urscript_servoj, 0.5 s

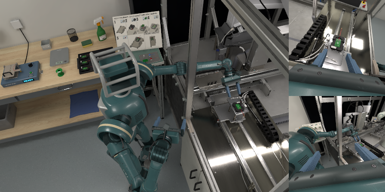R joints 57 42 -2 120 -57 85 -18, 328 -141 432, 3 96 -28, 99 1 15, 110. L joints 59 38 -26 49 -95 82 -65, 643 346 113, 38 -61 -69, -85 -53 0, 59. Torso joints 476. Base. Camera 450 -717 1368, -24 58 -78, 96 27 -9
servoj([1.0030, 0.7356, -0.0314, 2.0971, -0.9971, 1.4834, -0.3142]) # right
rq_move(0) # right
servoj([1.0306, 0.6711, -0.4574, 0.8557, -1.6609, 1.4345, -1.1319]) # left
rq_move(117) # left
set_torso([0.476])
set_base([0.000, 0.000, 0.0000])

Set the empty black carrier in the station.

servoj([0.9715, 0.7185, -0.4326, 0.9535, -1.6485, 1.4103, -1.0632]) # left
set_base([0.000, 0.000, -0.0001])
